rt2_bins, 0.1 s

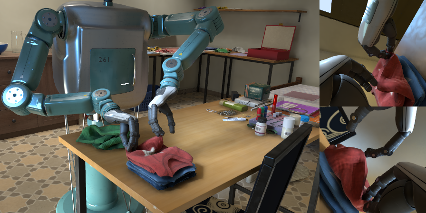R 546 -127 65, 61 -19 -77, 78 25 57, 0, tips 13 41 123, 23 52 125, 4 55 125. L 567 -16 109, 49 3 -87, -28 95 -12, 45, tips 15 -17 124, 21 -77 126, 4 -77 125. Base. Camera 1288 -515 440, -80 53 -28, 54 84 4

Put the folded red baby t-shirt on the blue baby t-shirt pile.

0 128 128 128 128 128 128 255 128 128 128 128 128 128 128 128 128 126 128 132 128 131 130 133 128 128 128 128 128 128 128 128 128 128 128 128
